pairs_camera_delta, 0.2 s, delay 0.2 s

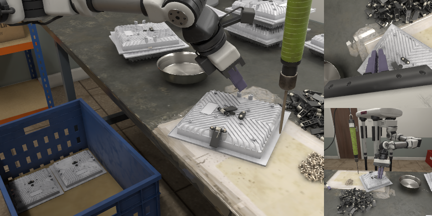R 168 -54 741, 57 59 57, 30 50 -81, 5. Camera 417, -3 -85 -52

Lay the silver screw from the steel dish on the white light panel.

position x=+6 y=+12 z=-6 rotation rx=+0.0 ry=+0.2 rz=-0.2 grip=+2
